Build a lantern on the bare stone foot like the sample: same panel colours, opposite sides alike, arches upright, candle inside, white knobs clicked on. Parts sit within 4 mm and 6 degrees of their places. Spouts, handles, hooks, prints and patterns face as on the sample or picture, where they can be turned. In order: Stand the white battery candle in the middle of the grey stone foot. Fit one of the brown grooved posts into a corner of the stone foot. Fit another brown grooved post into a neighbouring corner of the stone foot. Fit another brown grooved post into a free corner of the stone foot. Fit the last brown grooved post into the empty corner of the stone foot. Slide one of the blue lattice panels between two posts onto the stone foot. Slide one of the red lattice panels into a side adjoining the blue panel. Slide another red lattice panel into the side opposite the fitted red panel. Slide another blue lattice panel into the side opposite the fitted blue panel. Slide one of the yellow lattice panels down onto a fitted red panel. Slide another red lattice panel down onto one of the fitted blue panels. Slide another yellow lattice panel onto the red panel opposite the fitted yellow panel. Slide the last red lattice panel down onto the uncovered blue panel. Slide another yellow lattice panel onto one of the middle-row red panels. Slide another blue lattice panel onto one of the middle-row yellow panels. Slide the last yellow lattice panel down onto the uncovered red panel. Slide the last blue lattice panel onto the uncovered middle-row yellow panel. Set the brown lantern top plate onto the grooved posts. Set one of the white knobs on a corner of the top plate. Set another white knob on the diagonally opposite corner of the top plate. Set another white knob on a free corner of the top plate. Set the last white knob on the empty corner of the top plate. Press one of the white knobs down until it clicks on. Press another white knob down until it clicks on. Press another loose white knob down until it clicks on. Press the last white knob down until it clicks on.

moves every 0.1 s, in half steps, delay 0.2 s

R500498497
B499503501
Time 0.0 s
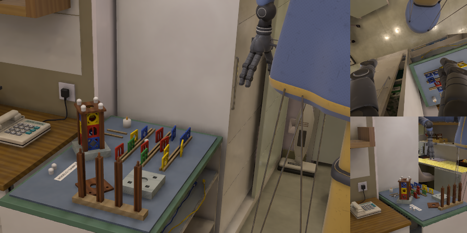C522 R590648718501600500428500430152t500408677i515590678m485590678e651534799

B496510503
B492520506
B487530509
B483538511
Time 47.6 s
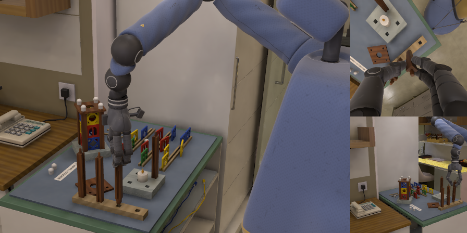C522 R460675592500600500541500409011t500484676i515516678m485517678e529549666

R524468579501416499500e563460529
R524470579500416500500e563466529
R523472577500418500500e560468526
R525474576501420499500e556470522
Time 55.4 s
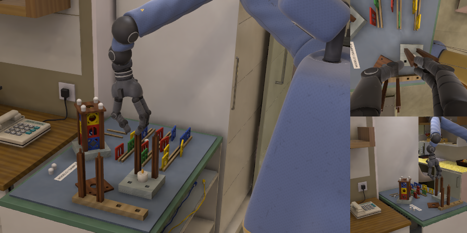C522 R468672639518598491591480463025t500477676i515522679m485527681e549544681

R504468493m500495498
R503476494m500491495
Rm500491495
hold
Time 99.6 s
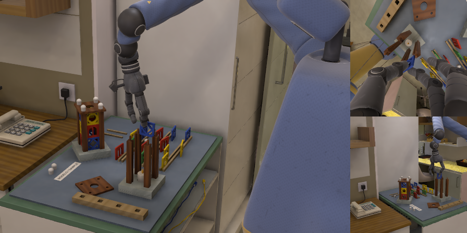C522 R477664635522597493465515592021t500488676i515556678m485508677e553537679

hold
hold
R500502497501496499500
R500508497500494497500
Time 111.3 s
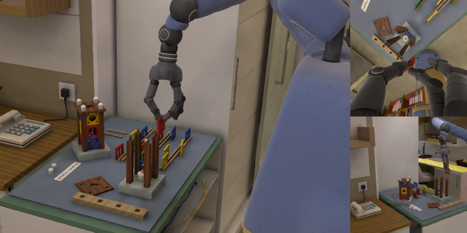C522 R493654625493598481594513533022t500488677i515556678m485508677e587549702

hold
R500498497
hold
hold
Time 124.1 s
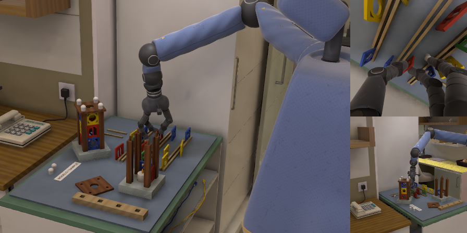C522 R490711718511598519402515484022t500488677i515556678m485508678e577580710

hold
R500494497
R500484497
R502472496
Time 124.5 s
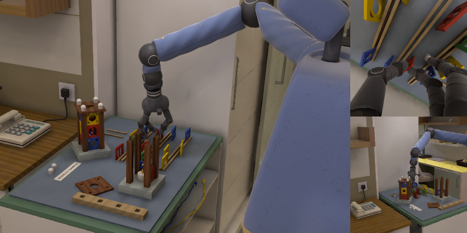C522 R490711718511598519402515484022t500488676i515556678m485508677e578580710

R499454487
R494438476500498500500e496454487
R482432446500496500500e475434474
R474436414500496500500e464444471
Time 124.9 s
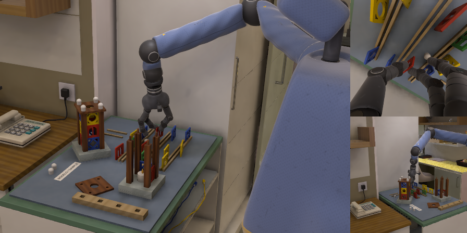C522 R490706717511598519402515483021t500489676i515556678m485508676e579578710

R469442397500496500500e457450466
R469446397499494499500e450440456
R468444396499494499500e449444455
R469444394499494499500e453460462
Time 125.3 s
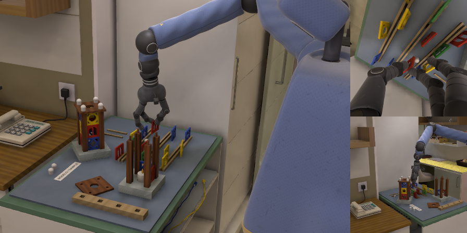C522 R486695704510598519403514481021t500489676i515556678m485508676e573564704

R468444393499494499500e450458456
R468446393500494500500e447440440
R468446393500494500500e448444439
R468444393499496499500e454460448
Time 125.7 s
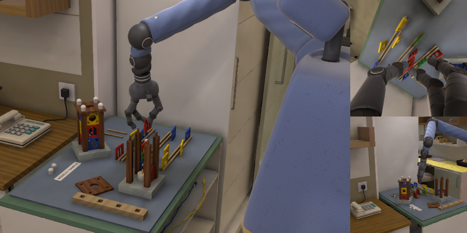C522 R478682680510598520404515476021t500489676i515556678m485508676e563552694

R468446396499496499500e455458443
R468446396499494499500e456440426
R469446394499494499500e458446427
R471446399500494500500e462464439
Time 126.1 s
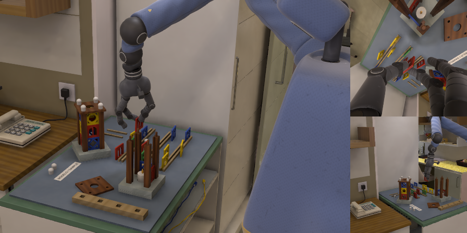C522 R471671657509597520405515473021t500489676i515556678m485508676e553540680

R474456414e469480455
R480464431497496500500e474486464
R486476453
R492484471
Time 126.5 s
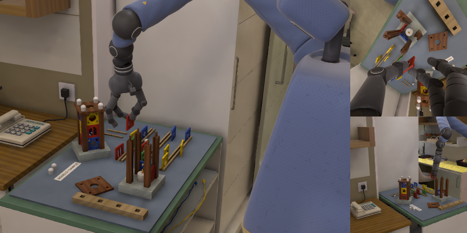C522 R465660637509597521406515469021t500489676i515556678m485508676e545530666

R496492484500500500500e492492486
R497494491e496484481
R500496494e501484483
Re502488487
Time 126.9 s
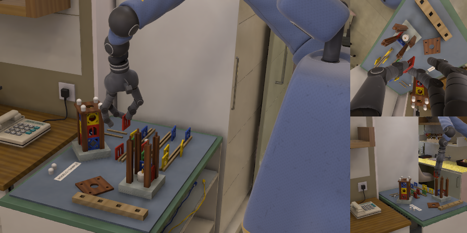C522 R463657630509598520407515467021t500489676i515556678m485508676e542527661

hold
hold
hold
hold
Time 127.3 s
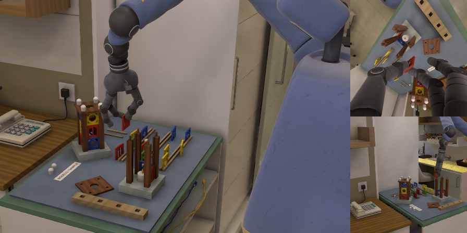C522 R463657630509598520407515467021t500489676i515556678m485508676e543524658

R509494495496498501500
R517492492493498501500
R529492492486498502500
R533494488483496502500
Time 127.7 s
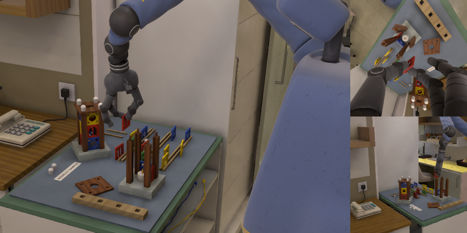C522 R463657629508598519407514467021t500489676i515556678m485508676e544524659

R530506491489498502500
R519520491e508514520
R507524490499500499500
R502520493
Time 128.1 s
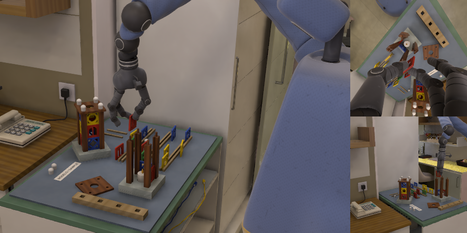C522 R469656628506599510407510464021t500489676i515556678m485508676e552526668

R500516497
R501512499
R503506500
R501502499504500499500
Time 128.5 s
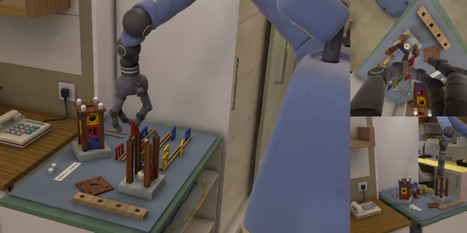C522 R470661627507599509407510464021t500489676i515556678m485508676e550528669

R499506493513500496500
R495508486520500495500
R495506486514500495500
R499500493506500497500
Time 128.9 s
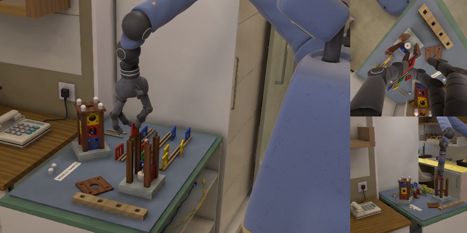C522 R470663627508599513407512464021t500489676i515556678m485508676e547528667

hold
hold
R502502496501498499500
R499508493500496497500
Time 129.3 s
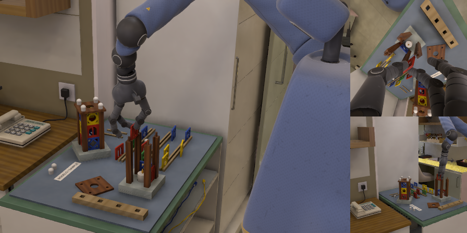C522 R470664626510598519408517465021t500489676i515556678m485508676e543527662

R497516494e487510498
R500520497
R501532499500502500500
R501546499501506501500
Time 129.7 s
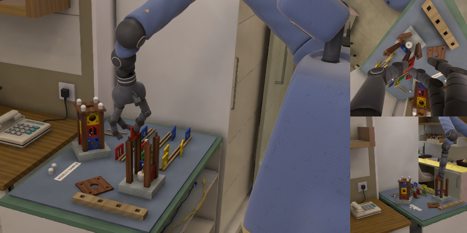C522 R470666626511597519409518464021t500489676i515556678m485508676e541528661

R500558497501506501500
R499564496501504501500e471542508
R499568496e470544506
R500568494e471546508
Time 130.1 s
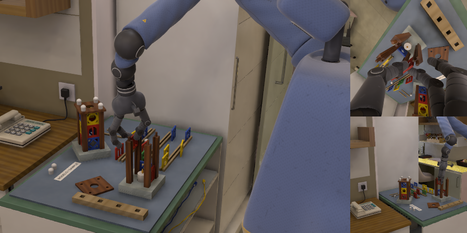C522 R470674626511597519408518466021t500489676i515556678m485508676e537534663

R503564497e476546509
R501552499e480540508
R500536497
R500524497
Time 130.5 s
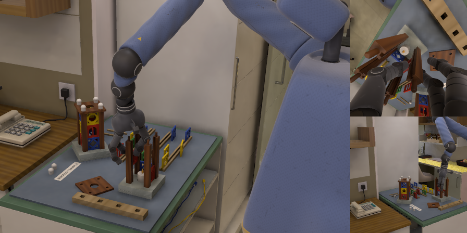C522 R470689626512597520407518467021t500489676i515556678m485508676e530543663

hold
hold
hold
R500498497t500496500m500512501
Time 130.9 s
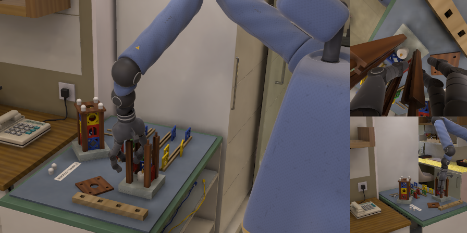C522 R470697626511597520407517467021t500489676i515556678m485508676e528548664

Rt500494500m500510499
Rt500493500m500509499
Rt500498500m500509501
Rt500502500m500505502
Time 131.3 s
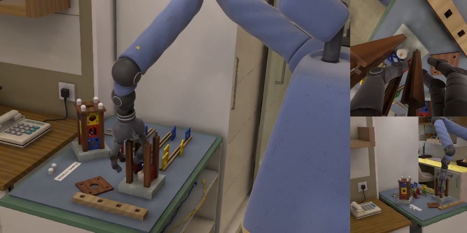C522 R470697626511597520407517467025t500487676i515556678m485513676e528548664

Rt500503501m500502503
hold
hold
Rt500501500m500499500
hold
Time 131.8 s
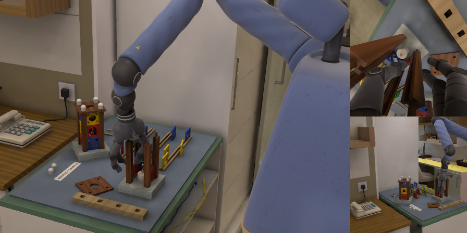C522 R470697626511597520407517467031t500485677i515556678m485521678e528548664

hold
R503494497
R503488497
R502480496
R500468497
R500446497e519468496
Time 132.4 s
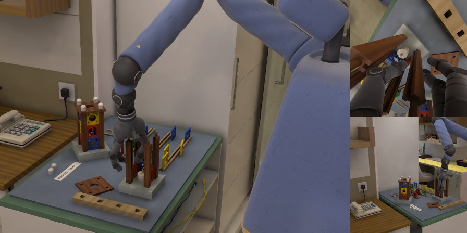C522 R470696626511597520407517467030t500486677i515556678m485521678e529547664

R502424496e527454494
R502406496e534446493
R501400499e537444490
R503398503e540444490
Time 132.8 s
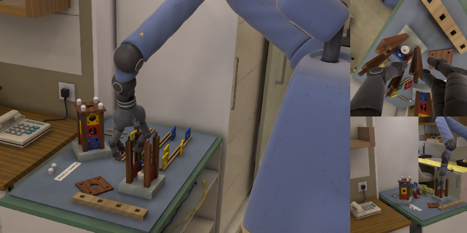C522 R470683626511597520407517467030t500486677i515556678m485521678e533540663

R505408514e542450498
R517450553500500500500e547474524
R530498590500498500500e552502550
R538526613e553520563
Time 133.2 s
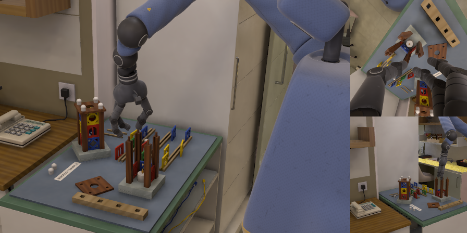C522 R471663629510598520407516467030t500486677i515556678m485521678e543527662

R537532616501498501500e553524563
R538534613501496501500e553526560
R538532610e553528557
R538532610503496500500e553528554
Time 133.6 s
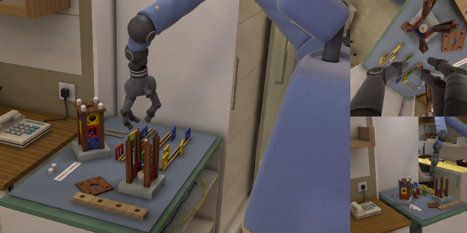C522 R478669653510598519408516465030t500486677i515556678m485521678e555529674

R539532612e552530553
R538532610501496501500e552530550
R538532610e556544557
R536532611503496503500e567584580
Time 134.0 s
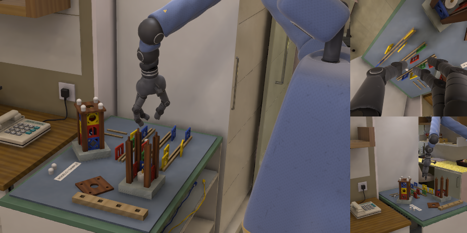C522 R487677678509598519408516463030t500486677i515556678m485521678e567534686

R538532613e571592579
R540534616503498500500e563566556
R536532611503496500500e554558543
R535534607e557568546
